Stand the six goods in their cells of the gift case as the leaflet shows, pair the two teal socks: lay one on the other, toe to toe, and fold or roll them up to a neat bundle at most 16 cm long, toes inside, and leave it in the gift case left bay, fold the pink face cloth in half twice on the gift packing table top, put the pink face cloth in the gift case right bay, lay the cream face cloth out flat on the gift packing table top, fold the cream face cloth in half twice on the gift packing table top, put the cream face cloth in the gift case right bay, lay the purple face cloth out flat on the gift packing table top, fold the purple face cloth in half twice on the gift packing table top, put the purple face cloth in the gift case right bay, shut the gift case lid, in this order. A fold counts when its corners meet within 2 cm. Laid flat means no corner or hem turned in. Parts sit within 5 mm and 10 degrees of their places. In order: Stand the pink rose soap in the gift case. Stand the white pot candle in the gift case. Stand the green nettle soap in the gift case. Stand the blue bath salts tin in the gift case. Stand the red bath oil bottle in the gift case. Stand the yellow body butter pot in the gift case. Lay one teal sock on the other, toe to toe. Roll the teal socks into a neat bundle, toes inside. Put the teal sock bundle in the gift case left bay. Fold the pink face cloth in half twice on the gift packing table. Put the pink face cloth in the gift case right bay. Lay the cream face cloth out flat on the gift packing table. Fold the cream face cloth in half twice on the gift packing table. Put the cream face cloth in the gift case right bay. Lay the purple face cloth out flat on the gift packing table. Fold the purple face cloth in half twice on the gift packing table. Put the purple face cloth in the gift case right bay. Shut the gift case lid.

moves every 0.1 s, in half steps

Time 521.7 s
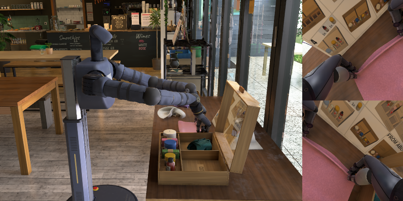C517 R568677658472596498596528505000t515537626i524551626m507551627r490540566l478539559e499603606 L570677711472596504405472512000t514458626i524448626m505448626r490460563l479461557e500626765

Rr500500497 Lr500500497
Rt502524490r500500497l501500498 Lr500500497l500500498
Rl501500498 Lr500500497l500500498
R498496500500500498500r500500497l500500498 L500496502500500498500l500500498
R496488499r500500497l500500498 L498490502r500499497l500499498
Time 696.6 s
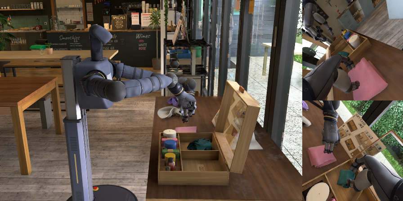C517 R544633625500600500589500546027t515526624i523568625m506567625r490540566l478540559e461584562 L549660674499600492518508598045t515483624i524423625m506423625r490460566l478461559e504617759

L507522542483490502500e481526549
L507524542483492502500e480524547
L508528541485492503500
L506532536485492503500
L503540525487494501500
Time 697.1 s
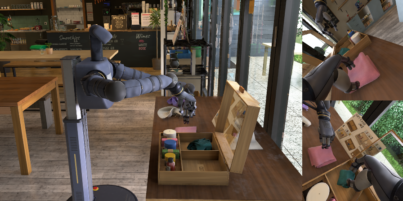C517 R544633625500600500589500546027t515526624i523568625m506567625r490540566l478540559e461584562 L551667684498597477509523597045t515483624i524423625m506423625r490460566l478461559e498625770

L501546513492496500500
L501542504494498501500
L500532500494498501500
L500524500
L500516500
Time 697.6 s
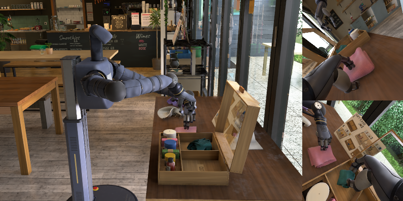C517 R544633625500600500589500546027t515526624i523568625m506567625r490540566l478540559e461584562 L551677686498596471507529595045t515483624i524423625m506423625r490460566l478461559e495632770

hold
hold
L498502498496500499500t500496500i500504500m500504500
L499502496490500500500t500495500i500505500m500505500
L499502496489500502500m500505500
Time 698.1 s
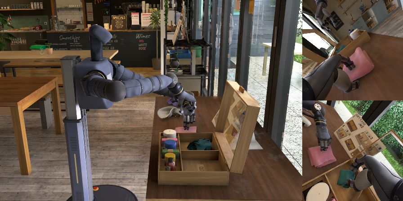C517 R544633625500600500589500546027t515526624i523568625m506567625r490540566l478540559e461584562 L551678685498595469507531595042t515482624i524425625m506425625r490460566l478461559e494634770

L499502496489500502500t500496500i500505500m500505500
L499500494490500500500t500497500i500504500m500505500
L499500494492500500500t500497500i500504500m500505500
L499500494494500501500t500496500i500505500m500505500
L499498496494500501500m500505500
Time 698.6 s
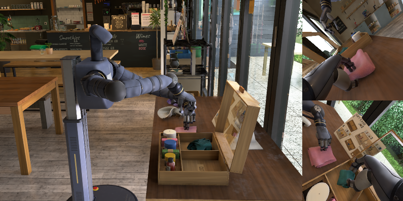C517 R544633625500600500589500546027t515526624i523568625m506567625r490540566l478540559e461584562 L551678684497592461507539592029t515476624i524431625m506432626r490460566l478461559e493636769

L499496496498500500500t500496500i500505500m500506500
L499496494t500496500i500505500m500506500
L499494494504500501500t500496500i500505500m500506499
L499494494504500501500t500495500i500505500m500506499
L501496494504500499500t500495500i500505500m500506500
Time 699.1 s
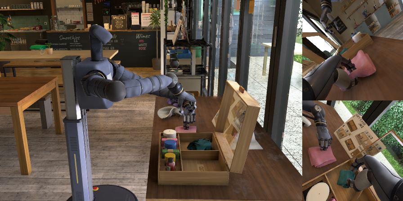C517 R544633625500600500589500546027t515526624i523568625m506567625r490540566l478540559e461584562 L551677682497592461507539592016t515471624i524439625m506441625r490460566l478461559e493636768

L499498494506500499500t500495500i500505500m500505500
Lt500494500i500505500m500506500
L500498498t500493500i500506500m500507499
L500500500t500494499i500506499m500507499
Lt500496499i499507499m499508499
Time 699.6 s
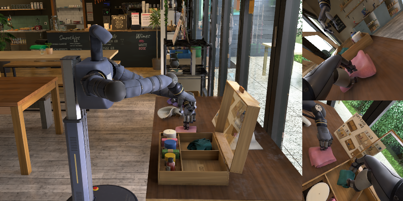C517 R544633625500600500589500546027t515526624i523568625m506567625r490540566l478540559e461584562 L551676681497593464507536593010t514470626i525445626m507445627r490460566l478461559e494634768

Li499508498m499503498
Li499507499
Lt501491498i499503499m500504498
Lt502483496i498505498m499509497r500500498l501500499
Lt503476493i497508496m499512495r500500497l501500497
